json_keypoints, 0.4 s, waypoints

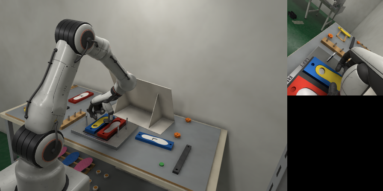R 538 95 56, 1 -2 -100, -2 100 -3, 23, tips 24 35 155, 24 97 156, 9 62 96, -14 59 86, -31 57 77. Base. Camera -344 -496 683, 85 34 -39, 42 -90 11
{"arm": {"points": [537.3, 97.5, 175.8, 538.6, 73.0, 56.3, 538.0, 116.0, 55.3], "thumb": [23.7, 35.4, 154.9], "index": [24.1, 97.0, 156.2], "middle": [9.1, 62.4, 95.8], "ring": [-14.3, 58.7, 85.5], "little": [-30.8, 57.1, 77.4]}, "base": [0.0, 0.0, 0.000]}

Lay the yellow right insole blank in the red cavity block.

{"arm": {"points": [532.9, 146.5, 206.4, 534.3, 121.8, 87.0, 533.6, 165.0, 85.9], "thumb": [23.8, 36.2, 154.9], "index": [24.2, 98.0, 156.2], "middle": [9.1, 62.2, 103.7], "ring": [-14.3, 59.6, 90.1], "little": [-29.9, 56.0, 82.9]}, "base": [-0.1, 0.0, 0.000]}
